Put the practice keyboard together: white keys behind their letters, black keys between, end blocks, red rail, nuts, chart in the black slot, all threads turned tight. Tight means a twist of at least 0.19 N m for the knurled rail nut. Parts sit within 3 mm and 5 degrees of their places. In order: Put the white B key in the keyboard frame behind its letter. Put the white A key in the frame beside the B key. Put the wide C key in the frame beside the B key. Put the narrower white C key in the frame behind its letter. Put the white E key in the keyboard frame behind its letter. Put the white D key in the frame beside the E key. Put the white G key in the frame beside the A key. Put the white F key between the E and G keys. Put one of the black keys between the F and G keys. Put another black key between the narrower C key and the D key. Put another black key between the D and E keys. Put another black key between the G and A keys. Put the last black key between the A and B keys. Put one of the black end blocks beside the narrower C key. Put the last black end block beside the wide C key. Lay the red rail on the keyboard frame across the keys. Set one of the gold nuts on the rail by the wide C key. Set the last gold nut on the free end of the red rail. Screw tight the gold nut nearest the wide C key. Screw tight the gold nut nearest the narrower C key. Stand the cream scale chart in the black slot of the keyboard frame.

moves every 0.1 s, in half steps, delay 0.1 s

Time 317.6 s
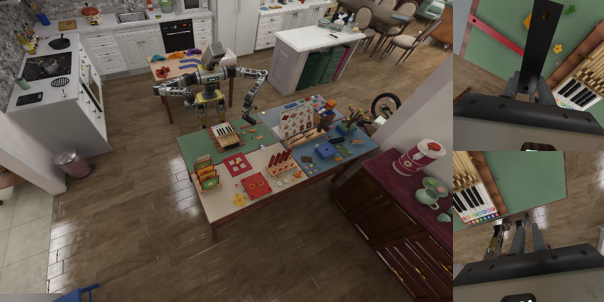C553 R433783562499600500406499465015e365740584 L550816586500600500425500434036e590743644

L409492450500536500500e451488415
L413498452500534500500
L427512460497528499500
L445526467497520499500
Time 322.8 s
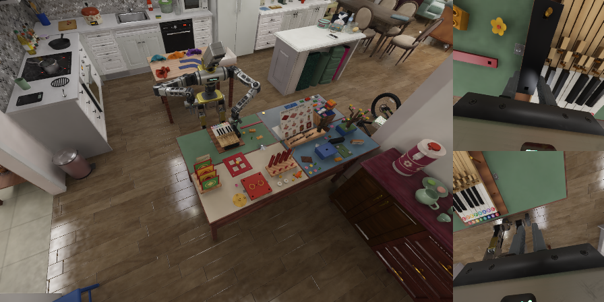C553 R433783562499600500406500465015e365741584 L526839574500600500409500459036e573755621

L500500500
hold
hold
hold
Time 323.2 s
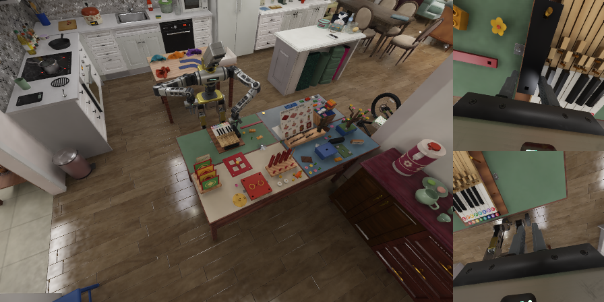C553 R433783562499600500406500465015e365741584 L526839574500600500409500459043e573755621

L500490500
L500476500
L501452502
L506432506
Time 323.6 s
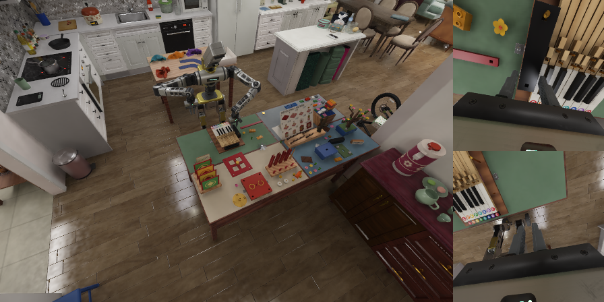C553 R433784562499600500406500465015e365741584 L526834574500600500409500459043e574752622

L514418515e524454525
L524414528500502500500e531450535
L537420538e541454552
L548432548500502500500e542464561
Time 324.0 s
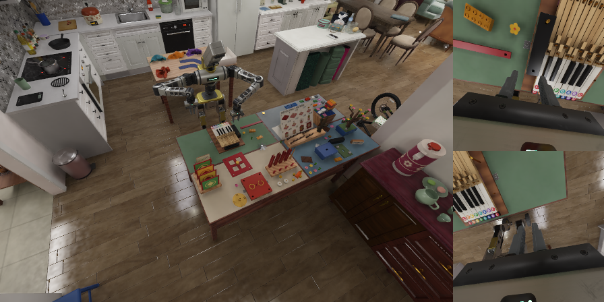C553 R433784562500600500406500465015e365740584 L532816580500600499408500460043e581742630

L552436555502504499500
L553438557503504501500
L554438554501504502500
L555438556
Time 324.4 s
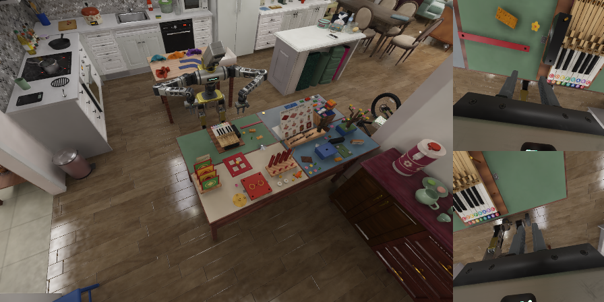C553 R433784562500600500406500465015e365740584 L543802592500600499407500463043e590737647

L553438557502502499500
L552440555502504499500
L549446550
L542454543
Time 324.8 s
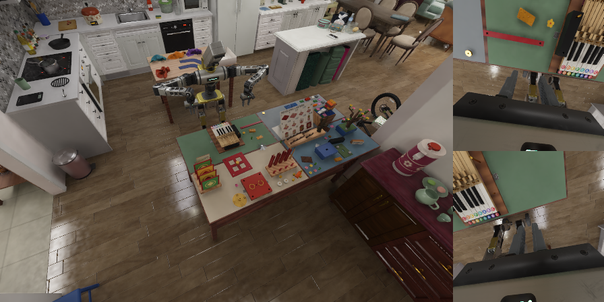C553 R433783562500600500406500465015e365740584 L555789604500600499406500465043e595736664

L530466531502502499500
L519480519
L509492507
L503498501
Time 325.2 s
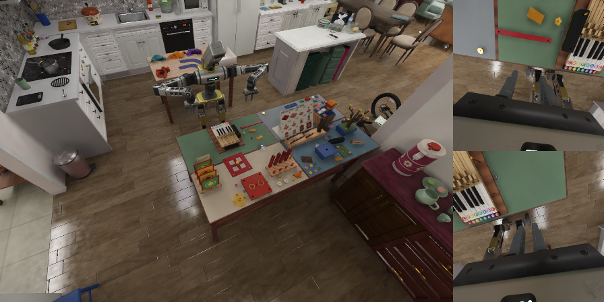C553 R433783562499600500406500465015e365740584 L559784608500600500406500465043e596737671

hold
hold
B500500498
B500500494
B500500487
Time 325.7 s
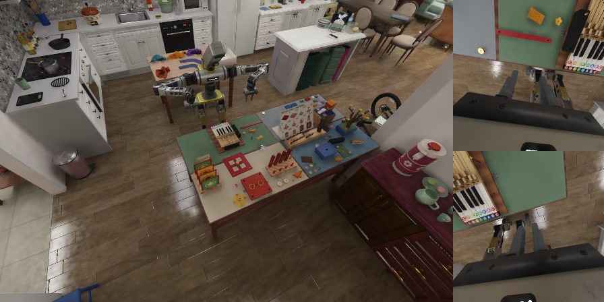C553 R432783562499600500406499466015e365740585 L559784608500600500406500466043e596737669

B500500480
L499500498 B500500473
B499500467
B499500460
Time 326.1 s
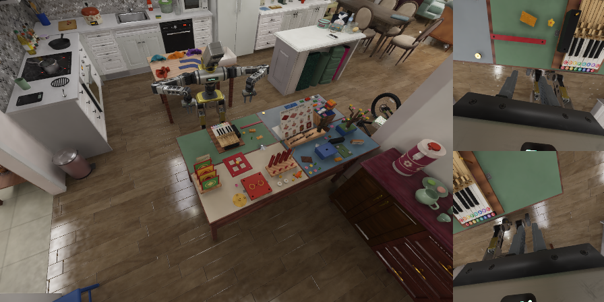C553 R424784565499600500404500474015e358740593 L554784600500600500404500474043e595737659

R498500501 B500500454
B500500449
L499500498 B499500444
B499500439
